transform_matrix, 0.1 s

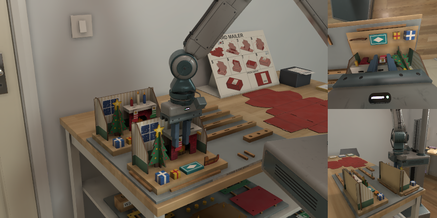R 286 412 100, 0 1 -100, -32 95 1, 25. Camera -577 711 549, 90 -26 -36, -27 -96 1
matrix: -0.948 -0.318 0.000 0.286 -0.318 0.948 0.006 0.412 -0.002 0.006 -1.000 0.100; gripper: 0.025

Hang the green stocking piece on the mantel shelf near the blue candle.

matrix: -0.948 -0.317 0.000 0.286 -0.317 0.948 0.006 0.411 -0.002 0.006 -1.000 0.106; gripper: 0.030
